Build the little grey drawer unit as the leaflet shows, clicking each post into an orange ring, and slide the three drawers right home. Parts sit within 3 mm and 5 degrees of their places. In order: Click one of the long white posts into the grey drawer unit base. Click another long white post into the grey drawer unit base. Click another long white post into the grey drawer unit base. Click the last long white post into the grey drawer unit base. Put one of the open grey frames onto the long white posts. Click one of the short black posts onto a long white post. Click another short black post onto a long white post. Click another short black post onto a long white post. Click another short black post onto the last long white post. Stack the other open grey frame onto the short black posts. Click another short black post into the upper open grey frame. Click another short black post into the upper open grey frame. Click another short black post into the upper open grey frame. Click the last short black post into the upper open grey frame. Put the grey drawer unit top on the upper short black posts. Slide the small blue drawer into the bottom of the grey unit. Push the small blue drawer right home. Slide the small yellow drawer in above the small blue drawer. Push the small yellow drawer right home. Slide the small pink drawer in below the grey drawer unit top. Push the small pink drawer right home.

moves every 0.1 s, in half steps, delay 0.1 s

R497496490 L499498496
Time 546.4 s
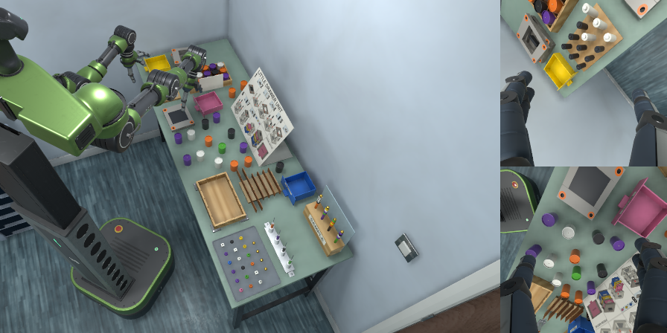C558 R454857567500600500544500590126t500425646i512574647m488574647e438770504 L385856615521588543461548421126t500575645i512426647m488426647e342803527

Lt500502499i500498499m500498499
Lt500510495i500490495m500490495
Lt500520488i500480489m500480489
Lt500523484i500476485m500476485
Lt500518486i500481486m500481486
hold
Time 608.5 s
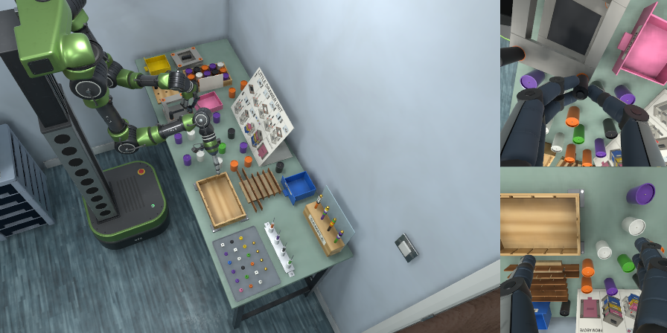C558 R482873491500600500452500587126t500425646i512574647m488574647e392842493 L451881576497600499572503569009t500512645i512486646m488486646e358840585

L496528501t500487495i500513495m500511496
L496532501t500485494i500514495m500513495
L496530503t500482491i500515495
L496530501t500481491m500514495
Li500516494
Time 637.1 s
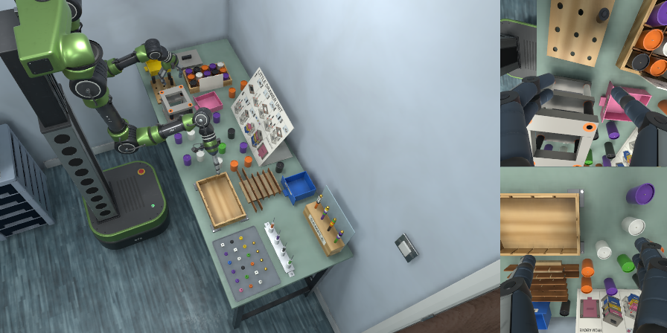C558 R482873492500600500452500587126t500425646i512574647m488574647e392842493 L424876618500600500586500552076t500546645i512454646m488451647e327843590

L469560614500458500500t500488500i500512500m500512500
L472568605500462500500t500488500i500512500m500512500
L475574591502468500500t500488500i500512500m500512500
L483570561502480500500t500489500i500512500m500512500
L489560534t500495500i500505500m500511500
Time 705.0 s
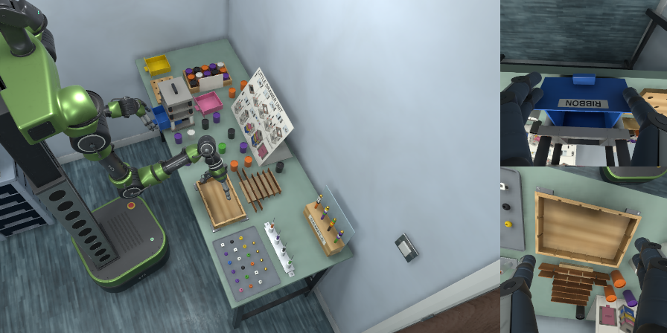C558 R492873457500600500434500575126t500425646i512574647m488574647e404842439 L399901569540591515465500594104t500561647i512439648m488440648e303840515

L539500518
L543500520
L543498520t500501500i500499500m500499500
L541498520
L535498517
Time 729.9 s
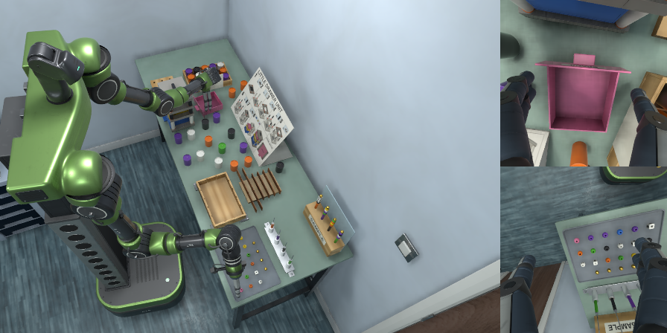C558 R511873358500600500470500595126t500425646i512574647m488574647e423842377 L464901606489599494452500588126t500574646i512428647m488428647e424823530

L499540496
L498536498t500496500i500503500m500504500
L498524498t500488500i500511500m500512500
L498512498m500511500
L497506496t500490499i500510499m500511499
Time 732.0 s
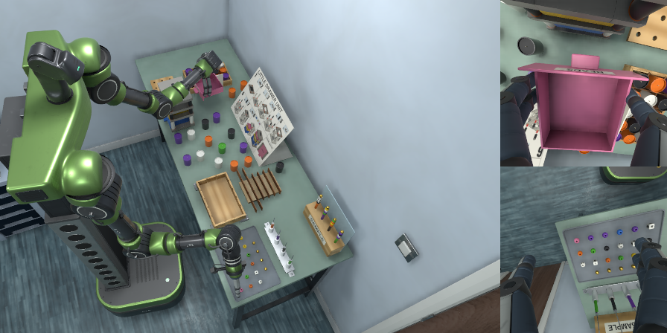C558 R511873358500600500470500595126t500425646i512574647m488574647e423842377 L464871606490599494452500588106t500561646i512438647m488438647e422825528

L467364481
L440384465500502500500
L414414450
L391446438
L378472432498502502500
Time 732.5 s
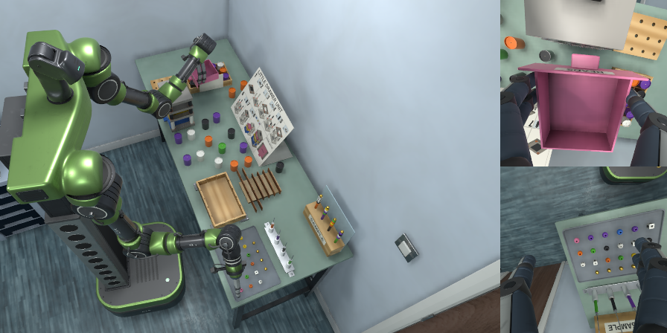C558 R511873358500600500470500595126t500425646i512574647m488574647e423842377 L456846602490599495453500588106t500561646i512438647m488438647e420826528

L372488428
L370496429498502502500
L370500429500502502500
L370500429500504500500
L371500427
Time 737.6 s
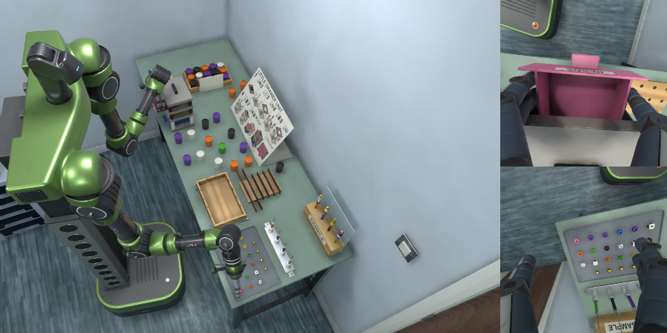C558 R511873358500600500470500595126t500425646i512574647m488574647e423842377 L411869575490599496457500591112t500564646i512435647m488435646e388843489

Lt500519494i500481493m500482494
Lt500521491i500480491m500480491
Lt500514492
hold
hold
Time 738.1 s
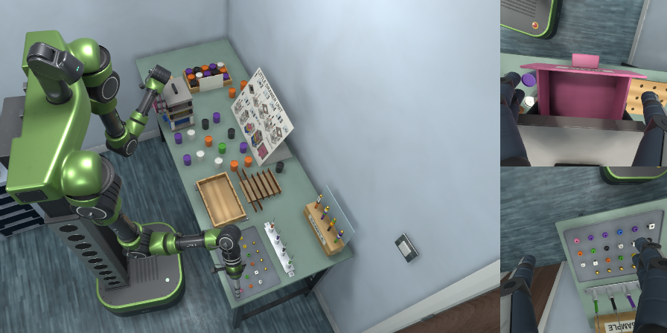C558 R511873358500600500470500595126t500425646i512574647m488574647e423842377 L411869575490599496458500591126t500587638i512414639m488414639e388843488

Lt500501499i500499499m500499499
hold
Lt500503497i500497497m500497497
hold
Lt500503498
hold
L496498499
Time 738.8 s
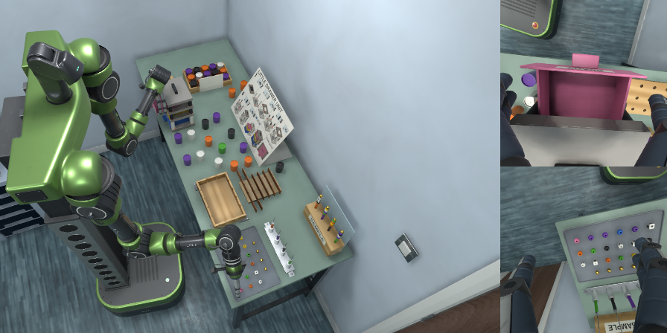C558 R511873358500600500470500595126t500425646i512574647m488574647e423842377 L411869575490599496458500591126t500593634i512409635m488408635e388843488

L478496489
L460496480
L450496475501500494500
L450498477506502487500
L459502482511504476500
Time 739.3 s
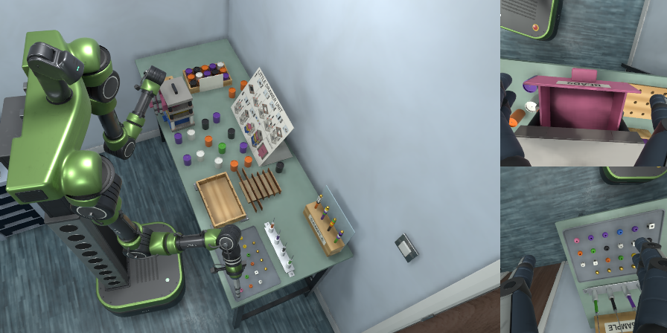C558 R511873358500600500470500595126t500425646i512574647m488574647e423842377 L406869573491600496458500591126t500593633i512408635m488408635e386843485

L472506486515506465500
L480508489518508459500
L482510491517508455500
L485510492519508455500
L485510494517506455500
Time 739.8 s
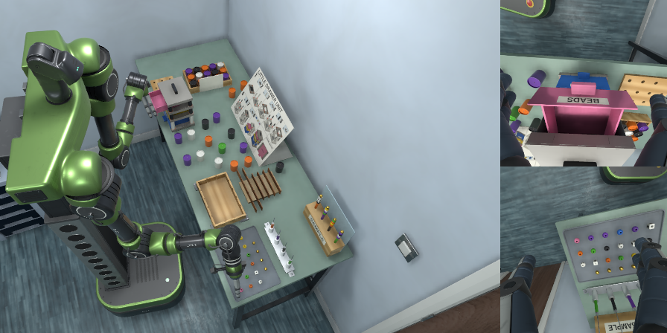C558 R511873357500600500470500595126t500425646i512574647m488574647e423842377 L400871570517598506462501593126t500593633i512408635m488408635e383842471

L487506494517504463500
L489504496512502472500
L493502497509502482500
hold
L498500500
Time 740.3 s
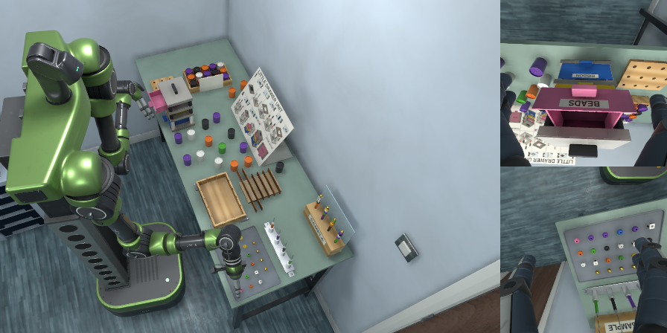C558 R511873357500600500470500595126t500425646i512574647m488574647e423842377 L399872569539591514465500594126t500593633i512408635m488408635e387840461

Lt500496502i500504503m500504503
Lt500489508i500512508m500512508
Lt500488508i500511508m500511508
Lt500489507i500511507m500511507
Lt500489506i500510506m500510506
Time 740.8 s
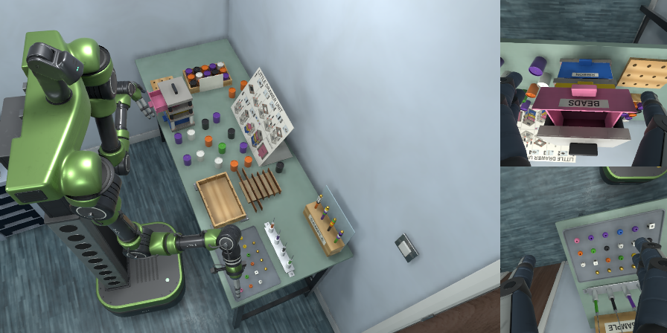C558 R511873357500600500470500595126t500425646i512574647m488574647e423842377 L399872569539591515465500594126t500583641i512418642m488418642e387840460

Lt500490504i500511504m500511504
Lt500491502i500510502m500510502
Lt500493501i500507501m500507501
Lt500494500i500505500m500506500
Lt500496501i500503501m500503501
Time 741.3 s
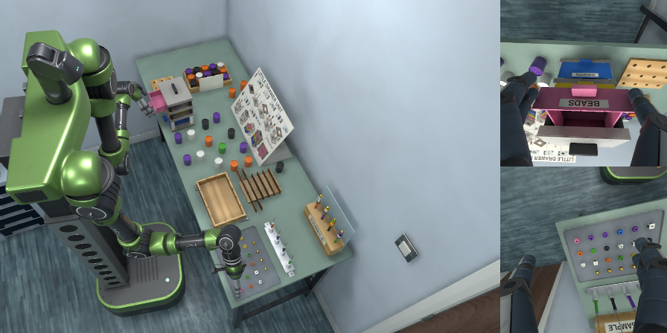C558 R511873357500600500470500595126t500425646i512574647m488574647e423842377 L399872569539591515465500594121t500570645i512432647m488432646e387840460

Lt500491502i500507502m500508502
Lt500496501i500503501m500503501
L500500500t500491501i500507501m500507501
L511500506t500504499i500498499m500497499
L524500513
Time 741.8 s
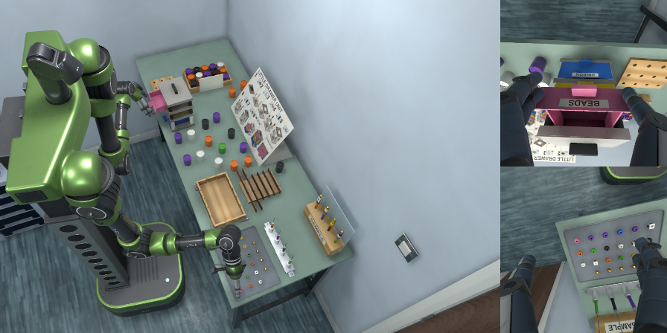C558 R511873357500600500470500595126t500425646i512574647m488574647e423842377 L399872569539591515465500594103t500560647i512439648m488440648e387840460

L535498517
L540498520
L541500520
L543500520
L539498518
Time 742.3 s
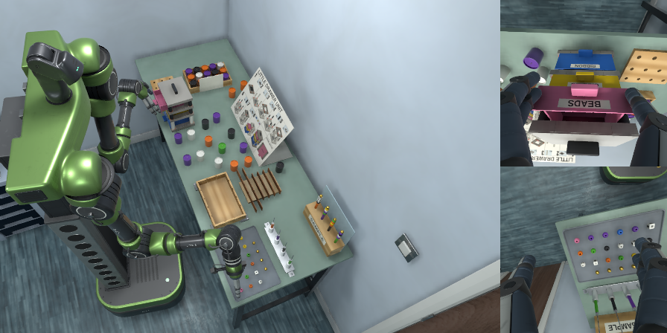C558 R511873358500600500470500595126t500425646i512574647m488574647e423842377 L407872573539591515465500594113t500566646i512436647m488435647e385841464

L533498515
L526500512
L520500509
hold
hold
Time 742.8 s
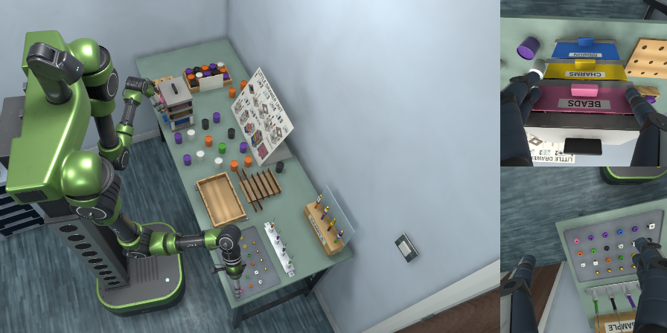C558 R511873358500600500470500595126t500425646i512574647m488574647e423842377 L413872576539591515465500594113t500566646i512436647m488435647e383842468

L500498500
hold
hold
Lt500500499
hold
L500500502
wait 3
L483492493t500501500
L463480483t500505501i500496500m500496500
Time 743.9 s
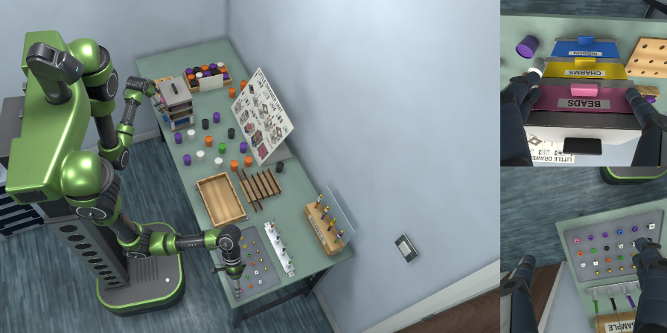C558 R511873357500600500470500595126t500425646i512574647m488574647e423842377 L414872576539591515465500594113t500566645i512436647m488435647e383842469

L439462471t500507501i500493500m500494500
L422444463t500505500
L413430461
L415426460
L430436468
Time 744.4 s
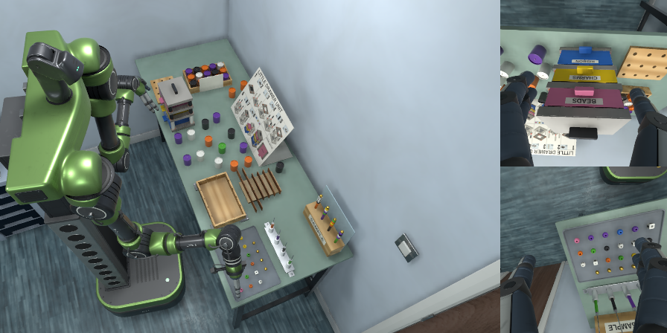C558 R511873357500600500470500595126t500425646i512574647m488574647e423842377 L402864571540591515465500594126t500572646i512429647m488429647e386841465

L450452475
L470470486
hold
hold
hold
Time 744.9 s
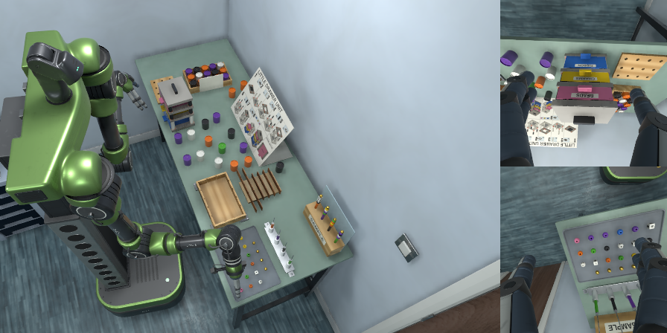C558 R511873357500600500470500595126t500425646i512574647m488574647e423842377 L393854566539591515465500594126t500572645i512429647m488429647e390841465

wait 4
L496500499
hold
hold
hold
L498500500
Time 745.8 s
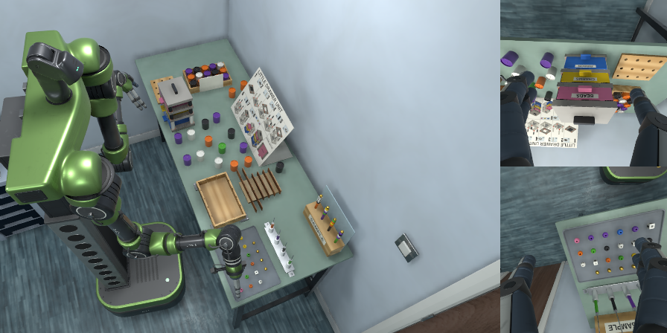C558 R511873357500600500470500595126t500425646i512574647m488574647e423842377 L392854566539591515465500594126t500572645i512429647m488429647e390841465

hold
hold
hold
hold
hold
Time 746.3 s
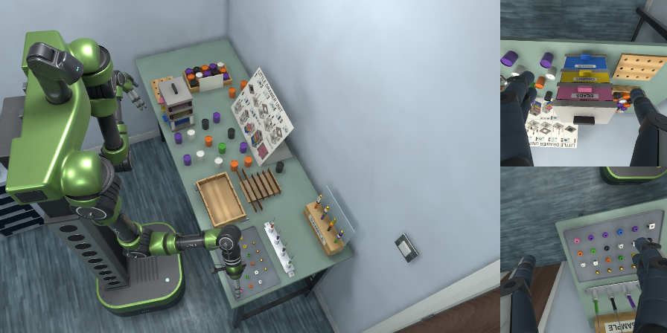C558 R511873357500600500470500595126t500425646i512574647m488574647e423842377 L392854566539591515465500594126t500572645i512429647m488429647e390841465

done
